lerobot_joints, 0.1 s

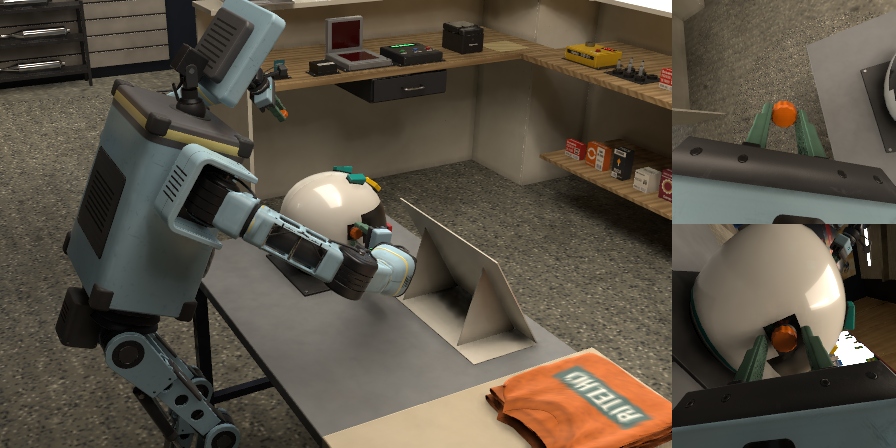R joints 80 36 -85 74 -6 54 165, 523 -47 160, -3 100 1, 19 0 98, 45. L joints 78 71 -30 117 -118 94 1, 519 442 366, 60 15 -79, -36 -82 -44, 30. Torso joints 437. Base. Camera -471 -1832 1139, 42 80 -42, 89 -46 0
{"right_j1.pos": 80.4, "right_j2.pos": 35.6, "right_j3.pos": -84.9, "right_j4.pos": 73.8, "right_j5.pos": -5.9, "right_j6.pos": 53.8, "right_j7.pos": 164.8, "right_grip.pos": 41, "left_j1.pos": 78.4, "left_j2.pos": 70.9, "left_j3.pos": -30.1, "left_j4.pos": 116.5, "left_j5.pos": -118.3, "left_j6.pos": 93.7, "left_j7.pos": 1.0, "left_grip.pos": 27, "t1.pos": 436.7, "forward.pos": 0.0, "left.pos": 0.0, "turn_left.pos": 0.0}

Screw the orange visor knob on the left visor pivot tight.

{"right_j1.pos": 79.7, "right_j2.pos": 35.4, "right_j3.pos": -83.8, "right_j4.pos": 73.6, "right_j5.pos": -6.9, "right_j6.pos": 54.1, "right_j7.pos": 161.0, "right_grip.pos": 41, "left_j1.pos": 78.4, "left_j2.pos": 70.9, "left_j3.pos": -30.1, "left_j4.pos": 116.5, "left_j5.pos": -118.3, "left_j6.pos": 93.7, "left_j7.pos": 1.0, "left_grip.pos": 16, "t1.pos": 436.7, "forward.pos": 0.0, "left.pos": -0.1, "turn_left.pos": 0.0}
